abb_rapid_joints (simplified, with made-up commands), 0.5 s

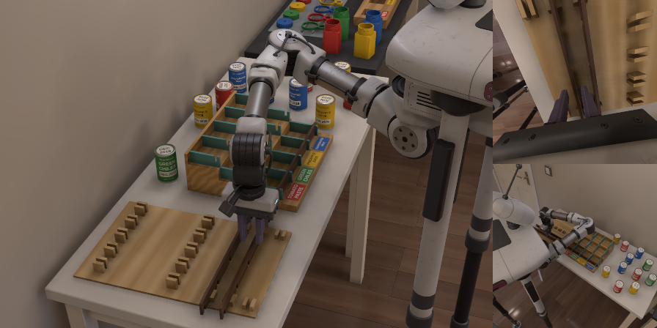R joints 6 104 -89 125 -78 83 10, 447 331 60, 0 0 -100, 95 32 0, 24. Torso joints 594. Base. Camera -276 1234 1056, 51 -64 -57, -79 -61 -3
MoveAbsJ [5.5,103.6,-88.9,125.3,-78.1,83.1,10.3], v10, fine, tool0;
g_MoveTo 24.3;
Set_torso [593.5];
Set_base [0.0,0.0,0.0];

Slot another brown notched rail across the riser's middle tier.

MoveAbsJ [4.6,101.5,-93.6,126.1,-83.0,80.5,11.2], v80, fine, tool0;
Set_base [-0.2,-0.3,0.0];
